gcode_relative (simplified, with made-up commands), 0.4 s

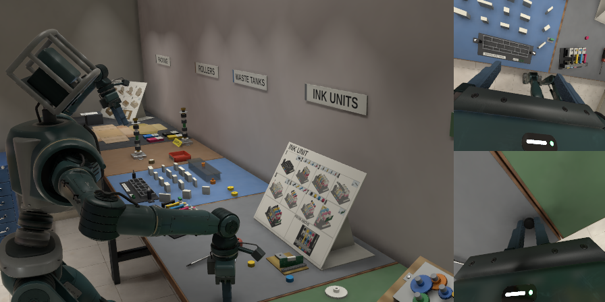R 364 -502 16, 1 1 -100, -43 -90 -1, 21. L 316 387 319, 33 -16 -93, -2 -99 16, 110. Base. Camera -49 -1510 703, 38 89 -27, 92 -40 -4

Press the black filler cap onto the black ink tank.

T1 G91 G1 X-0.1 Y0.0 Z5.0 A0.1 B0.2 C0.0 S8.7
